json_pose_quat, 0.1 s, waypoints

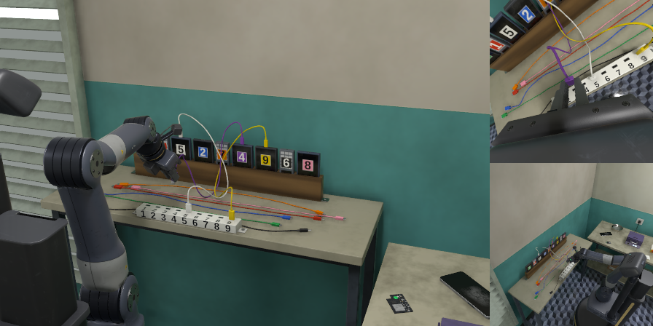R 457 29 990, 60 -4 -80, -27 -95 -15, 15. Base. Camera -868 -686 1639, 87 32 -38, 34 -94 -2
{"arm": {"position": [0.457, 0.029, 0.990], "rotation": [0.029, -0.935, 0.155, -0.316], "gripper": 0.015}, "base": [0.000, 0.000, 0.000]}

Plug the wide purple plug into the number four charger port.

{"arm": {"position": [0.452, 0.022, 0.940], "rotation": [-0.006, -0.932, 0.065, -0.357], "gripper": 0.000}, "base": [0.000, 0.000, -0.001]}
